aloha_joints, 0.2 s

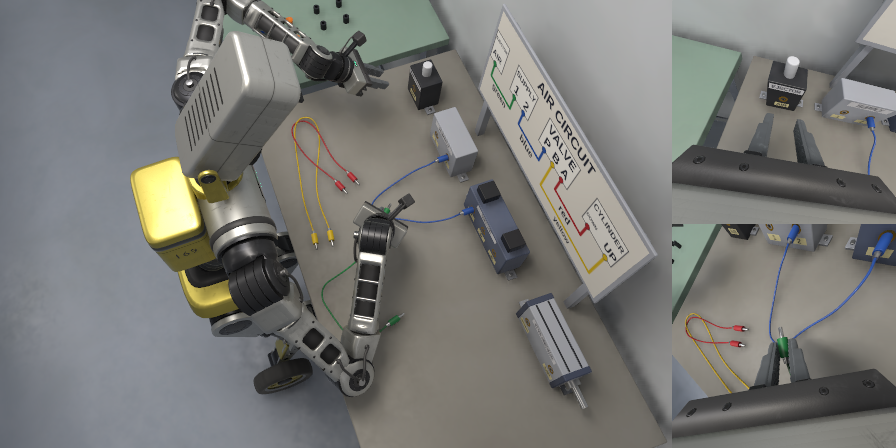R joints 22 36 -31 136 -129 87 23, 366 -78 97, 34 52 -78, 63 -75 -22, 14. L joints 93 70 -106 129 -147 58 77, 489 258 137, 77 -2 -64, -3 -100 0, 30. Torso joints 423. Base. Camera 102 -599 1364, 11 39 -91, 94 -35 -4
[1.626, 1.228, -1.856, 2.252, -2.574, 1.015, 1.347, 0.27, 0.386, 0.622, -0.535, 2.377, -2.246, 1.517, 0.410, 0.12, 0.423, 0.000, 0.000, 0.000]

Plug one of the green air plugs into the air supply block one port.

[1.626, 1.229, -1.856, 2.252, -2.574, 1.013, 1.346, 0.27, 0.475, 0.434, -0.660, 2.278, -2.442, 1.573, 0.592, 0.00, 0.424, 0.000, 0.000, 0.000]
